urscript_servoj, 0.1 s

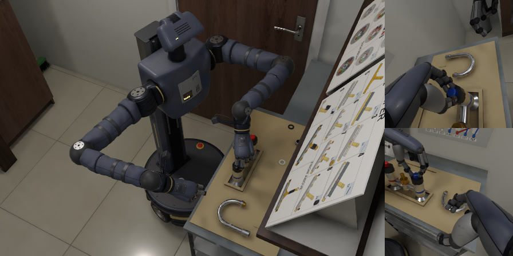R joints 106 86 -101 108 123 -57 -1, 459 -311 141, -20 46 -86, 91 42 1, 54, tips 15 12 124, 24 81 125, 7 81 125, -10 40 66, -22 39 59. L joints 98 14 -88 99 71 -65 52, 507 -110 144, -1 -5 -100, -77 64 -2, 13, tips 15 -32 124, 24 -61 125, 6 -60 125, -10 -40 59, -21 -40 54. Torso joints 620. Base. Camera 1143 -833 1556, -49 40 -77, 69 73 -7
servoj([1.8484, 1.4934, -1.7677, 1.8763, 2.1514, -1.0019, -0.0151]) # right
rq_move(111) # right
set_thumb([0.015, 0.012, 0.124]) # right
set_index([0.024, 0.081, 0.125]) # right
set_middle([0.007, 0.081, 0.125]) # right
set_ring([-0.010, 0.040, 0.066]) # right
set_little([-0.022, 0.039, 0.059]) # right
servoj([1.7159, 0.2433, -1.5351, 1.7216, 1.2467, -1.1315, 0.9025]) # left
rq_move(219) # left
set_thumb([0.015, -0.032, 0.124]) # left
set_index([0.024, -0.061, 0.125]) # left
set_middle([0.006, -0.060, 0.125]) # left
set_ring([-0.010, -0.040, 0.059]) # left
set_little([-0.021, -0.040, 0.054]) # left
set_torso([0.620])
set_base([0.000, 0.000, 0.0000])

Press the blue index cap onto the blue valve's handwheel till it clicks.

servoj([1.8480, 1.4945, -1.7681, 1.8775, 2.1510, -1.0011, -0.0155]) # right
rq_move(110) # right
set_little([-0.021, 0.039, 0.059]) # right
servoj([1.7173, 0.2433, -1.5335, 1.7216, 1.2464, -1.1318, 0.9027]) # left
rq_move(255) # left
set_thumb([0.016, -0.044, 0.120]) # left
set_index([0.023, -0.055, 0.123]) # left
set_middle([0.006, -0.054, 0.123]) # left
set_ring([-0.010, -0.041, 0.058]) # left
set_little([-0.021, -0.040, 0.053]) # left
